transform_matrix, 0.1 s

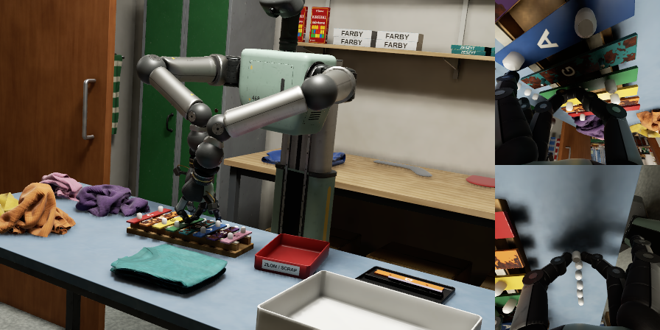R 410 -27 836, -4 -2 -100, -97 -25 4, 10, tips 0 -17 145, 23 84 142, 0 11 146, -23 89 140. L 549 88 861, -11 -41 -90, 97 -26 0, 0, tips 0 5 142, 23 -90 138, 0 -4 145, -23 -87 141. Base. Camera 1764 1395 1380, -73 -66 -19, -68 73 8
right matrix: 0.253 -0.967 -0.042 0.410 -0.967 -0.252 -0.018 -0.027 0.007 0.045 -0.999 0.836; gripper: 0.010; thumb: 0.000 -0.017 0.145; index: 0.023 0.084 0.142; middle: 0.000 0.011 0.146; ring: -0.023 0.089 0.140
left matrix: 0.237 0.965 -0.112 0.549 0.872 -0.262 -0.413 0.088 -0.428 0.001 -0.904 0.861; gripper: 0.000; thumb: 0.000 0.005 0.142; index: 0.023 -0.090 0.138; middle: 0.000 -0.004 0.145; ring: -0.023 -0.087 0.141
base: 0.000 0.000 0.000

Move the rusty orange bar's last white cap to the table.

right matrix: 0.255 -0.966 -0.042 0.412 -0.967 -0.254 -0.016 -0.027 0.005 0.045 -0.999 0.823; gripper: 0.000; thumb: 0.000 -0.014 0.144; index: 0.023 0.091 0.138; middle: 0.000 0.007 0.145; ring: -0.023 0.096 0.135
left matrix: 0.237 0.965 -0.112 0.545 0.874 -0.262 -0.410 0.090 -0.425 -0.001 -0.905 0.848; thumb: 0.000 -0.030 0.115; index: 0.023 -0.083 0.142; middle: 0.000 0.047 0.092; ring: -0.023 -0.089 0.140
